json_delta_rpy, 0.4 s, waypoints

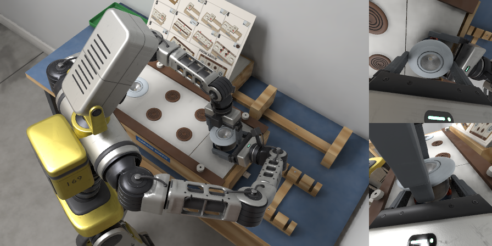R 448 -109 965, -31 88 -36, 94 33 0, 97. L 446 -105 1009, 7 -19 -98, 33 -92 20, 102. Base. Camera -150 -693 2208, 34 47 -81, 84 -55 3

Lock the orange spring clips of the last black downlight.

{"right": {"position": {"x": 1.1, "y": -5.0, "z": 1.0}, "rotation": {"roll": -0.4, "pitch": -0.3, "yaw": 0.0}, "grip": 1.00}, "left": {"position": {"x": 1.1, "y": -1.5, "z": -6.9}, "rotation": {"roll": -0.3, "pitch": -0.1, "yaw": 0.0}, "grip": 0.78}, "base": {"forward": 0.0, "left": 0.2, "turn_left": 0.0}}
